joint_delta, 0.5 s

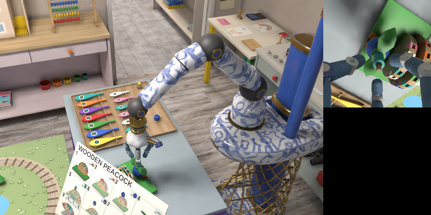R joints -7 39 -4 93 3 48 -9, 567 37 130, 1 -1 -100, 98 20 1, 41, tips 0 -28 147, 25 14 147, -25 14 146. Torso joints 548. Base. Camera 836 960 1140, -29 -73 -62, -94 35 2

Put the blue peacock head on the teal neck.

R527433452553535523596501t500500500i500500500m500500500
